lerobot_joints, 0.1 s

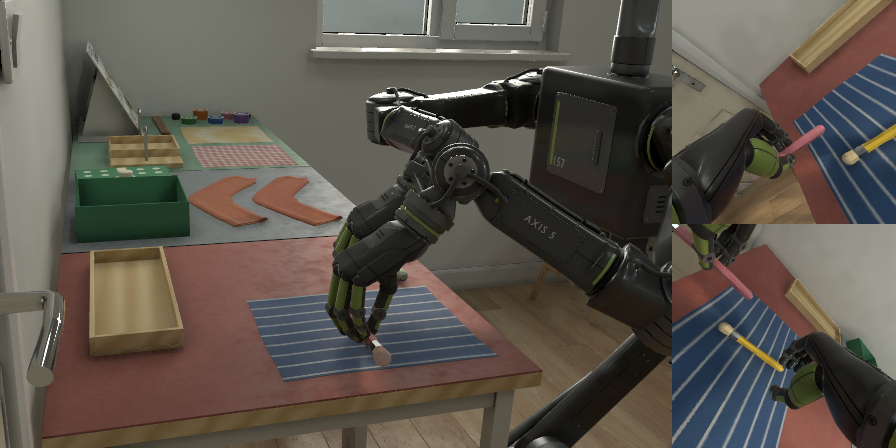R joints 85 1 -87 89 47 -98 84, 492 77 62, 0 -13 -99, 100 -3 1, 35, tips 15 22 125, 21 72 125, 4 72 125, -12 72 122, -27 75 109. L joints 53 41 -35 97 45 -86 27, 575 259 77, 0 0 -100, -100 8 0, 9, tips 15 -34 124, 21 -58 126, 4 -58 125, -13 -56 121, -27 -54 109. Torso joints 306. Base. Camera 874 1030 476, -31 -90 -31, -95 31 4
{"right_j1.pos": 85.0, "right_j2.pos": 0.7, "right_j3.pos": -87.4, "right_j4.pos": 89.2, "right_j5.pos": 47.1, "right_j6.pos": -97.9, "right_j7.pos": 84.2, "right_grip.pos": 37, "right_thumb_x.pos": 15.5, "right_thumb_y.pos": 21.6, "right_thumb_z.pos": 124.6, "right_index_x.pos": 20.5, "right_index_y.pos": 71.7, "right_index_z.pos": 125.2, "right_middle_x.pos": 3.7, "right_middle_y.pos": 72.1, "right_middle_z.pos": 125.2, "right_ring_x.pos": -12.1, "right_ring_y.pos": 72.0, "right_ring_z.pos": 121.6, "right_little_x.pos": -27.3, "right_little_y.pos": 74.6, "right_little_z.pos": 108.8, "left_j1.pos": 53.3, "left_j2.pos": 41.1, "left_j3.pos": -35.0, "left_j4.pos": 97.3, "left_j5.pos": 45.0, "left_j6.pos": -86.2, "left_j7.pos": 27.2, "left_grip.pos": 10, "left_thumb_x.pos": 15.3, "left_thumb_y.pos": -33.6, "left_thumb_z.pos": 124.4, "left_index_x.pos": 21.2, "left_index_y.pos": -58.0, "left_index_z.pos": 125.8, "left_middle_x.pos": 3.9, "left_middle_y.pos": -57.7, "left_middle_z.pos": 125.1, "left_ring_x.pos": -12.6, "left_ring_y.pos": -56.2, "left_ring_z.pos": 121.4, "left_little_x.pos": -27.1, "left_little_y.pos": -53.8, "left_little_z.pos": 109.5, "t1.pos": 305.8, "forward.pos": 0.0, "left.pos": 0.0, "turn_left.pos": 0.0}

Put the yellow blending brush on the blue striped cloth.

{"right_j1.pos": 83.9, "right_j2.pos": 10.7, "right_j3.pos": -86.3, "right_j4.pos": 104.9, "right_j5.pos": 47.7, "right_j6.pos": -101.8, "right_j7.pos": 90.1, "right_grip.pos": 37, "right_thumb_x.pos": 15.4, "right_thumb_y.pos": 21.7, "right_thumb_z.pos": 124.6, "right_index_x.pos": 20.6, "right_index_y.pos": 71.5, "right_index_z.pos": 125.2, "right_middle_x.pos": 3.7, "right_middle_y.pos": 72.1, "right_middle_z.pos": 125.1, "right_ring_x.pos": -12.0, "right_ring_y.pos": 71.2, "right_ring_z.pos": 121.6, "right_little_x.pos": -27.3, "right_little_y.pos": 74.7, "right_little_z.pos": 108.7, "left_j1.pos": 54.7, "left_j2.pos": 35.5, "left_j3.pos": -38.3, "left_j4.pos": 99.8, "left_j5.pos": 40.7, "left_j6.pos": -90.0, "left_j7.pos": 33.2, "left_grip.pos": 0, "left_thumb_x.pos": 16.0, "left_thumb_y.pos": -48.4, "left_thumb_z.pos": 119.5, "left_index_x.pos": 20.1, "left_index_y.pos": -48.5, "left_index_z.pos": 123.0, "left_middle_x.pos": 4.1, "left_middle_y.pos": -55.0, "left_middle_z.pos": 124.1, "left_ring_x.pos": -12.7, "left_ring_y.pos": -53.7, "left_ring_z.pos": 121.3, "left_little_x.pos": -27.0, "left_little_y.pos": -53.7, "left_little_z.pos": 109.5, "t1.pos": 303.6, "forward.pos": -0.2, "left.pos": 0.2, "turn_left.pos": 0.0}
